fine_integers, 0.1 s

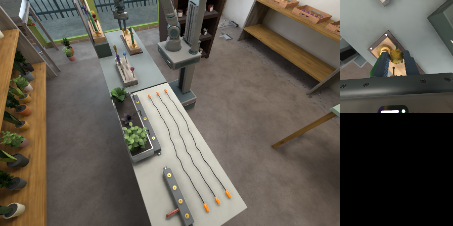R 447 -227 232, 10 14 -99, 78 -62 -1, 29. Base. Camera 712 1116 873, -28 -48 -83, -88 47 4
44727,-22701,23178,-27473,-13297,-2282,2888,0,0,0

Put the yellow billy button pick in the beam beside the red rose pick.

43690,-28401,22735,-27512,-13308,-2263,2766,0,-1,-4
